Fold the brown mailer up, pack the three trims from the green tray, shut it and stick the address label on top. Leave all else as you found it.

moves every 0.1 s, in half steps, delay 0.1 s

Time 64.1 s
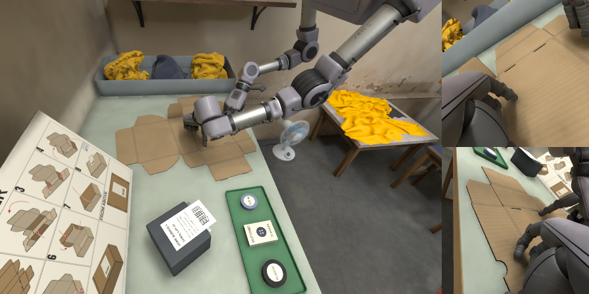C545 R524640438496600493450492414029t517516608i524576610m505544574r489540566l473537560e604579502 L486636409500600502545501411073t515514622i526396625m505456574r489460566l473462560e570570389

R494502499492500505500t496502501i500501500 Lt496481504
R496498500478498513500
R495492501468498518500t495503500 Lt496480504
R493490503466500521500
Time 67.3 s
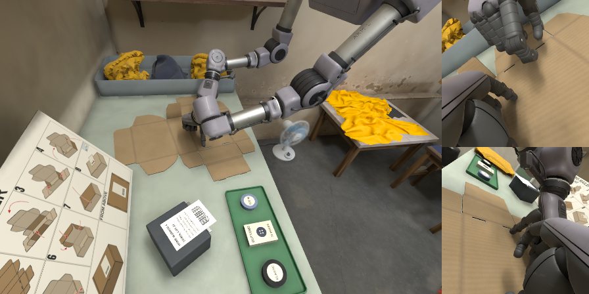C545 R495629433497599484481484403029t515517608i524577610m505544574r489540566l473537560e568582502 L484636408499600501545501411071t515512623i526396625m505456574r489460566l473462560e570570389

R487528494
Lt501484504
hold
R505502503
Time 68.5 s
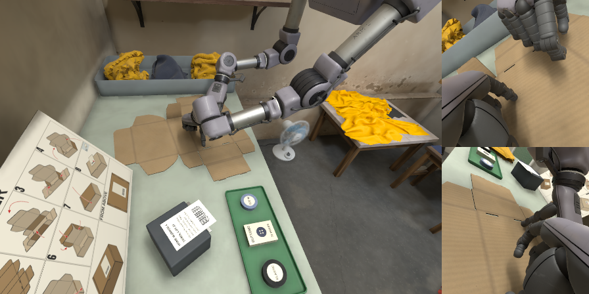C545 R508631436497600491466490407029t515517608i524577610m505544574r489540566l473537560e584583503 L484636408499600501545501411071t515512623i526396625m505456574r489460566l473462560e570570389

R587528511500522500500
R561542504500514500500 Lt501486504
R528546501500506500500
R498534496
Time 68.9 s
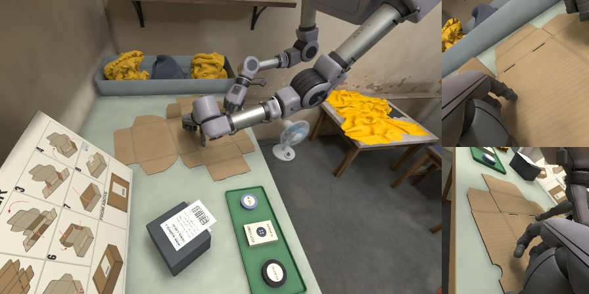C545 R525636439496600493451492413029t515517608i524577610m505544574r489540566l473537560e606578503 L484636408499600501545501411071t515512623i526396625m505456574r489460566l473462560e570570389

R485518493 Lt501486503
R481506493
R478506494 Lt501486503
R483506494
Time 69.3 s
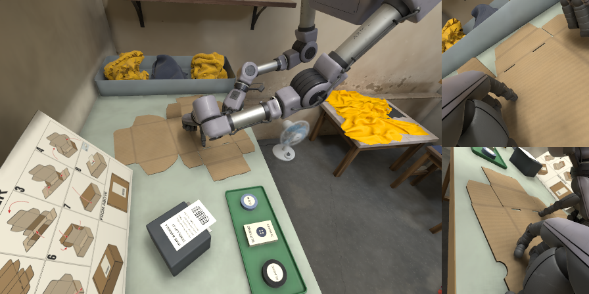C545 R522640437496600493450492414029t517516608i524577610m505544574r489540566l473537560e603579501 L484636408499600501545501411072t515513623i526396625m505456574r489460566l473462560e570570389

R487506494
R491504495491500506500t494503500
R493498496477498514500 Lt502485504
R492494498469498521500t493505500
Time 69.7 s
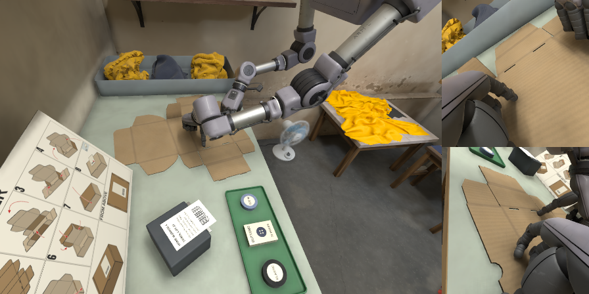C545 R521639437496600492449491414032t520513609i524577610m505544574r489540566l473537560e601580501 L484636408499600501545501411072t514513622i526396625m505456574r489460566l473462560e570570389

R491492499466500521500t492506499 Lt502484504
R491490499465500523500t491508499
R489488498465500523500t491509498
R487486499465500523500t491510498 Lt503484504
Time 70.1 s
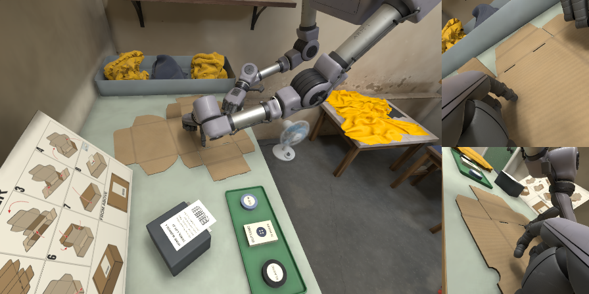C545 R521637437484594470453466419033t519512609i524577610m505544574r489540566l473537560e606578505 L484636408498600501546502411072t514513623i526396625m505456574r489460566l473462560e570570389

R483484497465500523500t491510497
R483484497470500522500t491511497 Lt503483504
R485484493481500516500t492511497
R482484491489498510500t493511497 Lt504483504
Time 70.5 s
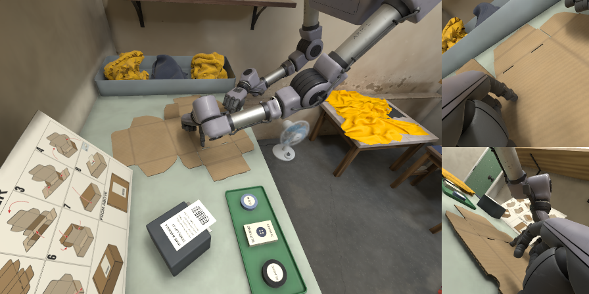C545 R520633437472582450458443430032t516513609i524577610m505544574r489540566l473537560e610577503 L484636408498600501546501411072t514513623i526396625m505456574r489460566l473462560e569570389

R478482489493498508500t494511497
R477480488t496509498 Lt506483504
R498488496t504496502 Lt505484504
R500488500t506493502 Lt504485504
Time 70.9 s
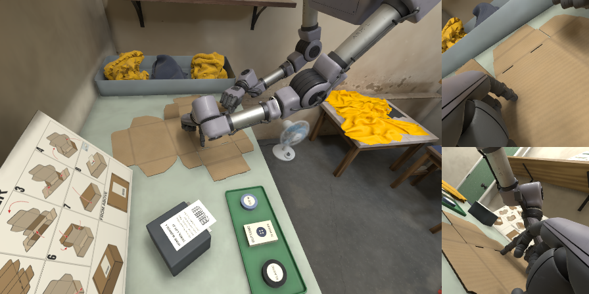C545 R516630435468578446461437433021t509524606i524577610m505544574r489540566l473538560e608578502 L483636408498600501546501411071t515512623i526396625m505456574r489460566l473462560e570570389

R494486499 Lt504486504
R494486499
R494486499
R492486498501500498500
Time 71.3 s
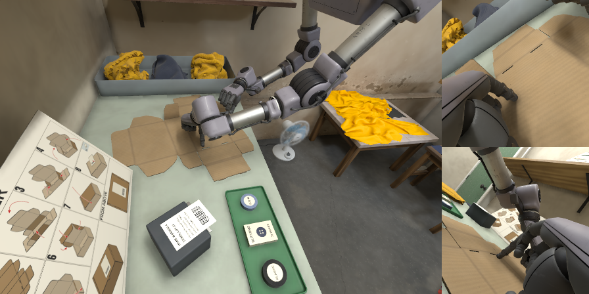C545 R514626434468578446461437433028t515517608i524577610m505544574r489540566l473537560e607578502 L483636408498600501545501411071t515512623i526396625m505456574r489460566l473462560e570570389

R488488497502500497500
R490492497
Lt505487504
hold
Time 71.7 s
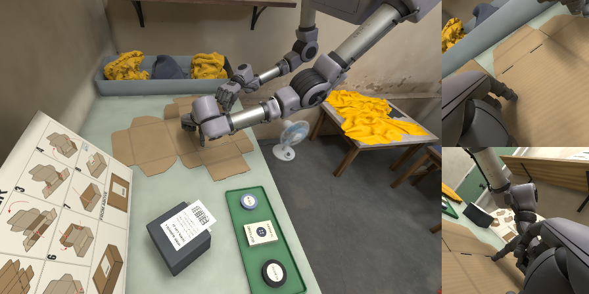C545 R511623433469579447460438432028t515517608i524577610m505544574r489540566l473537560e604579502 L483636408498600501545501411071t515512623i526396625m505456574r489460566l473462560e570570389

hold
hold
Lt504488503
hold
R510504503
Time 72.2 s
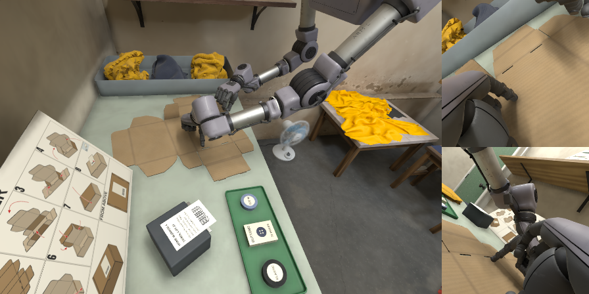C545 R511623433469579447460438432028t515517608i524577610m505544574r489540566l473537560e604579502 L483636408498600501545501411071t515513623i526396625m505456574r489460566l473462560e570570389

R514506504
hold
hold
hold
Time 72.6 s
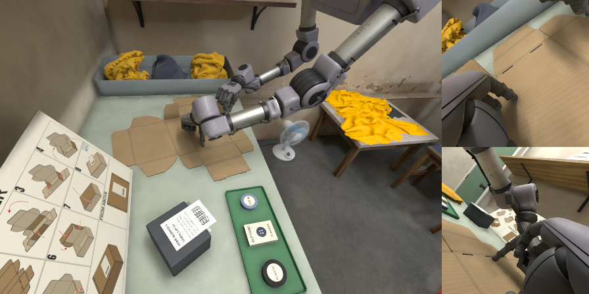C545 R512624433469579447460438432028t515517608i524577610m505544574r489540566l473537560e605579502 L483636408498600501545501411072t515513623i526396625m505456574r489460566l473462560e569570389

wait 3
Lt505487504
hold
hold
R518508497510496492500
R531514491519494481500
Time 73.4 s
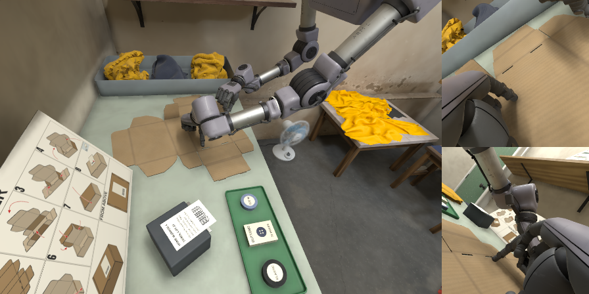C545 R512624433469579447460438432028t515517608i524577610m505544574r489540566l473537560e605579502 L483636408498600501545501411071t515512623i526396625m505456574r489460566l473462560e569570389

R538518488522492476500
R541520487523492474500
R540520484523492474500 Lt504487504
R540522484524492472500
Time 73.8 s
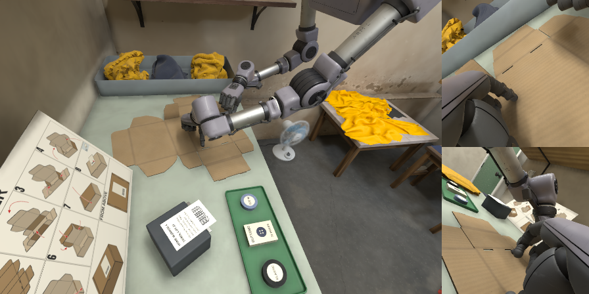C545 R518627430484589458456456422028t515517608i524577610m505544574r489540566l473537560e605579502 L483636408498600501545501411071t515512623i526396625m505456574r489460566l473462560e569570389

R542522486524490472500
R541522487523490474500
R536526487522492476500
R529530487520494479500 Lt504488503
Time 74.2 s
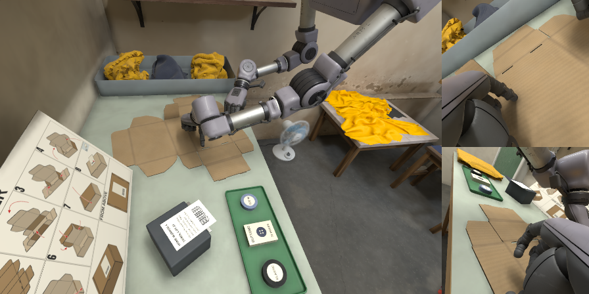C545 R526632427504597474455479413028t515517608i524577610m505544574r489540566l473537560e603579498 L483636408498600501545501411071t515512623i526396625m505456574r489460566l473462560e569570389

R517534492511496486500
R505536496
R494526499
R486512496
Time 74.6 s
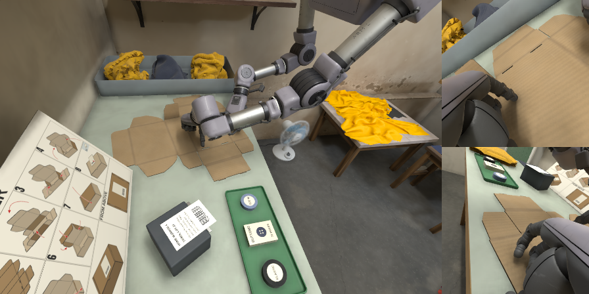C545 R529639425515597483456491411028t515517608i524577610m505544574r489540566l473537560e599580493 L483636408498600501545501411071t515513623i526396625m505456574r489460566l473462560e569570389

R484510495t499499501
R485510493
R491510495t496500501
Lt504487504
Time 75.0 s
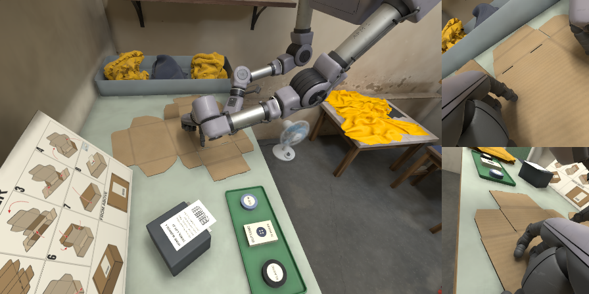C545 R525640423516597484456492411031t521514608i524577610m505544574r489540566l473537560e595581492 L483636408498600501545502411072t515513623i526397625m505456574r489460566l473462560e569569389

R499506497488496512500t493503500 Lt504486504
R499502497476494520500
R500500500471494525500t492505500
R498500499472496527500t491506500
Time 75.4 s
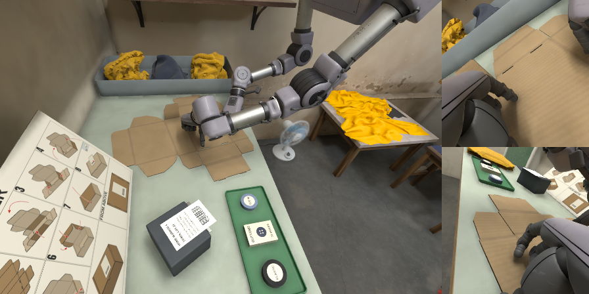C545 R525639423510597477458484411032t521513609i524577610m505544574r489540566l473537560e596581494 L483636408498600501546502411071t514513623i526397625m505456574r489460566l473462560e569570389

R498498499471496529500t490506500
R497496498470498526500t489507499 Lt505486504
R495494497470498526500t489508499
R492494498470498526500t488509498 Lt506487504
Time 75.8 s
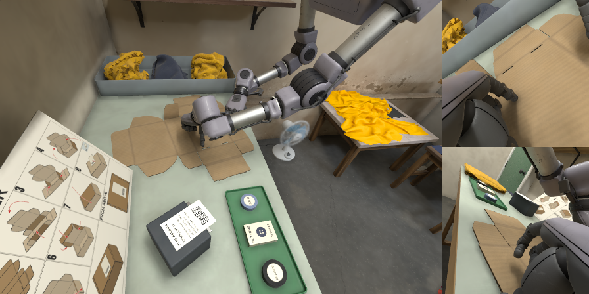C545 R526636423495591460464461415033t521512610i524577610m505544574r489540566l473537560e602580496 L484636408498600501546502411071t514512623i526397625m505456574r489460566l473462560e569570389

R489494498471500525500t487510497
R486494496474502524500t487511497
R485494493480502521500t487512496
R482492491486502519500
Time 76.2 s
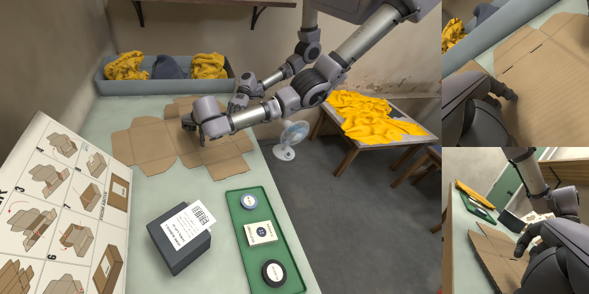C545 R526633424483582446470443423033t521512610i524577610m505544574r489540566l473537560e606578496 L484636408498600501546502411071t514512623i526397625m505456574r489460566l473462560e569570389

R482488491t488511497 Lt507488504
R478486489
R477486488t489511497 Lt508489503
hold
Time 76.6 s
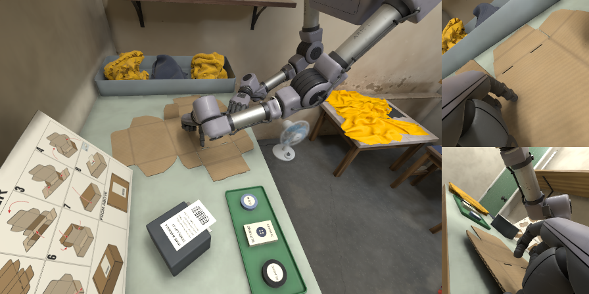C545 R525632423477579443472438426030t517515608i524577610m505544574r489540566l473537560e607578495 L484636408497600501546502411070t513512623i526397625m505456574r489460566l473462560e569570389

Lt510490503
Rt491509498
Lt511490503
Rt491508499
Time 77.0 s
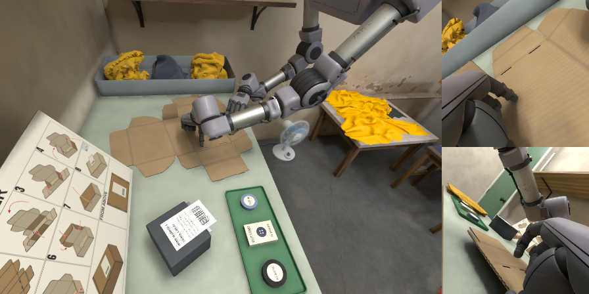C545 R525631423476578442473438427027t516518607i524577610m505544574r489540566l473537560e607578495 L483636408497600500546502411070t512512623i526397625m505456574r489460566l473462560e569569389

Lt512490503
hold
Rt491508500 Lt513490503
Rt491507500
hold
Lt514490503
R482492491
